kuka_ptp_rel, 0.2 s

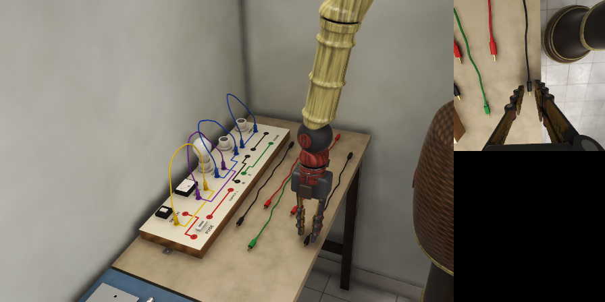R joints -21 20 64 86 39 9 -107, 424 177 42, 1 11 -99, -100 2 -1, 25. Torso joints 396. Base. Camera 145 1004 878, 43 -71 -55, -88 -46 -9

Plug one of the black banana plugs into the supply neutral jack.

PTP_REL {A1 -0.12, A2 0.26, A3 0.88, A4 -1.04, A5 0.44, A6 -0.10, A7 -0.33}
